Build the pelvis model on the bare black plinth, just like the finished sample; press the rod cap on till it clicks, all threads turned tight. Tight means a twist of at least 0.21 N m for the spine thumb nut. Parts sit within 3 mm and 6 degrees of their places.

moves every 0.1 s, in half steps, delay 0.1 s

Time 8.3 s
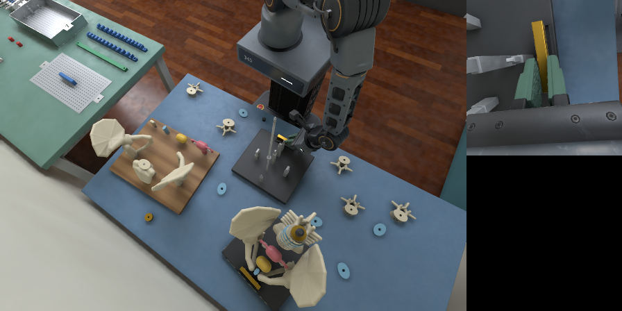C566 R539703350453582533557500582012e553583362

hold
R501504501492502503500
R502508504482502505500
R500508506479500506500
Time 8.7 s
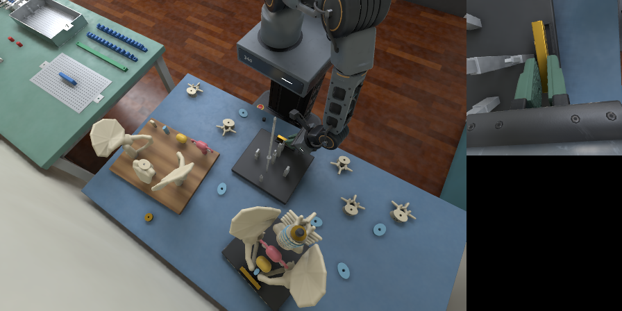C566 R539704350452583529558505582012e553583363

R502508504482500505500
R500508503489500504500
R499510501
R499508501
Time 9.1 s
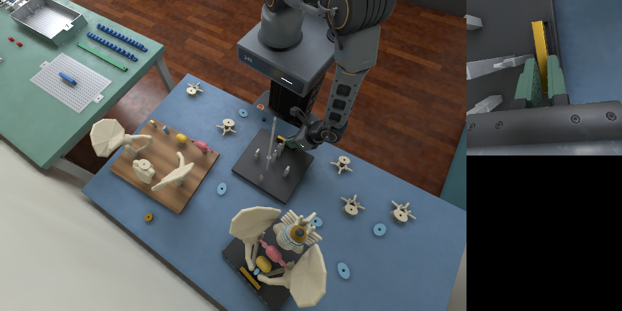C566 R539706351450584520557515580012e555582364

R500508500
R500506503
R499506507
R498504509
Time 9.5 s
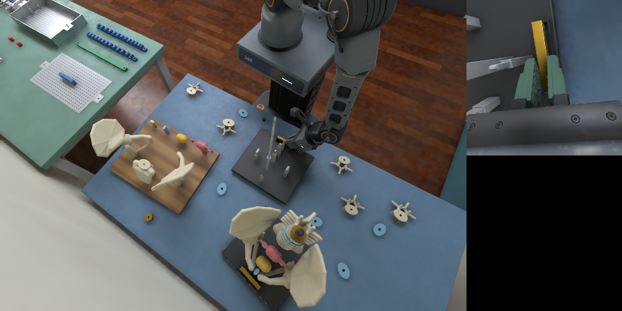C566 R539707352449583520557516581012e556584363

R498506509501500499500
R497506503510500495500
R497508500518500492500
R497506497522500493500
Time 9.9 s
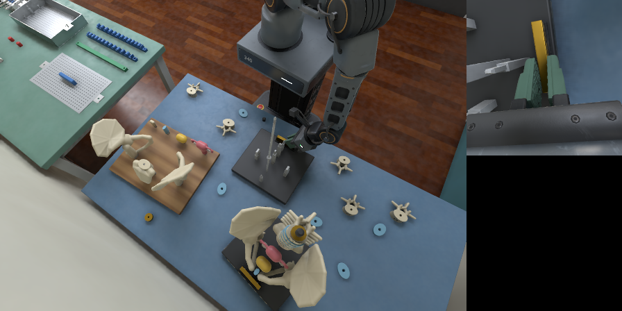C566 R539708352451584524557511581012e556584363

R498506496520500496500
R498506496513500498500
R500506497
hold
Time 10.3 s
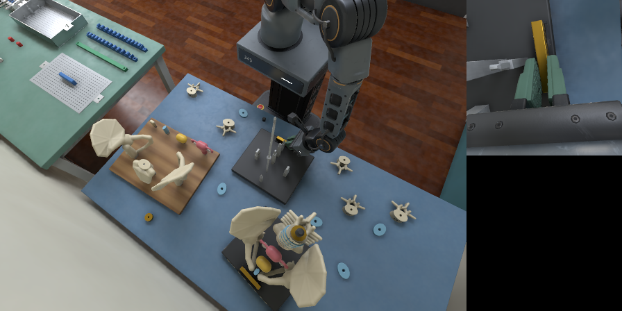C566 R539709352454582534557499582012e553587361

R500508497
hold
hold
R499508499500500500510
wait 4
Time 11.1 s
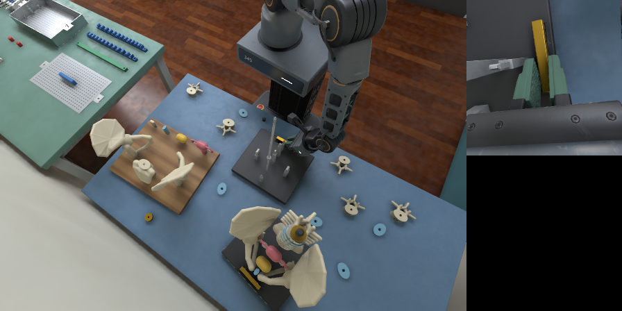C566 R539710351454582533557499582019e553588361

hold
R504490496
R515472489
R522458485
